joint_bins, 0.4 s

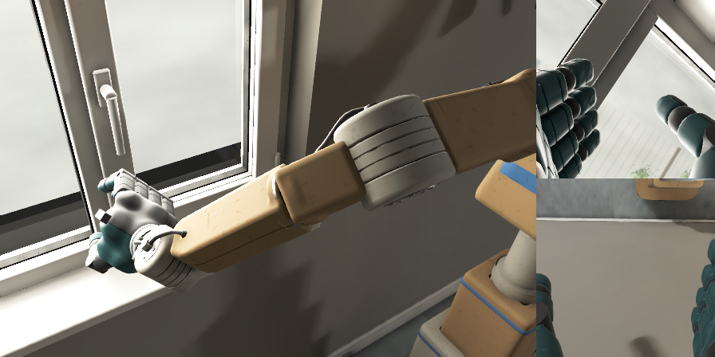R joints 22 141 121 -35 85 115, 289 -336 1487, 0 0 -100, 0 100 0, 156, tips 0 -96 181, 43 93 184, 14 93 184, -14 93 184, -43 93 184. L joints -54 99 72 51 37 0, 386 810 1221, 90 7 -42, -32 76 -56, 62, tips 0 46 180, 43 -42 184, 14 -42 184, -14 -42 184, -43 -42 184. Torso joints 737. Camera -282 929 1819, 65 -44 -62, -53 -85 4

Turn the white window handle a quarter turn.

128 128 128 128 128 128 255 128 128 128 128 128 128 128 128 128 128 128 128 128 128 128 154 104 105 100 175 80 101 128 128 128 128 128 128 128 128 128 128 128 128 128 128 128 128
